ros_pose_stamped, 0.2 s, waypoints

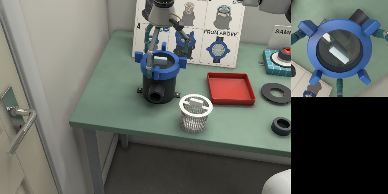R 699 -1 936, 0 0 -100, 29 96 0, 146, tips 0 -79 200, 68 40 200, -68 40 200. Camera -50 334 1518, 70 -26 -67, -34 -94 1
pose: {position: {x: 0.6992, y: -0.0005, z: 0.9365}, orientation: {x: -0.149, y: -0.989, z: 0.000, w: 0.001}}
gripper: {position: 0.1457}
thumb: {thumb_x: 0.0000, thumb_y: -0.0793, thumb_z: 0.1996}
index: {index_x: 0.0683, index_y: 0.0399, index_z: 0.1998}
middle: {middle_x: -0.0684, middle_y: 0.0400, middle_z: 0.1998}

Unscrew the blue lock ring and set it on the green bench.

pose: {position: {x: 0.6991, y: -0.0006, z: 0.9366}, orientation: {x: -0.149, y: -0.989, z: 0.000, w: 0.001}}
gripper: {position: 0.1302}
thumb: {thumb_x: 0.0000, thumb_y: -0.0692, thumb_z: 0.1996}
index: {index_x: 0.0607, index_y: 0.0349, index_z: 0.1998}
middle: {middle_x: -0.0603, middle_y: 0.0349, middle_z: 0.1998}
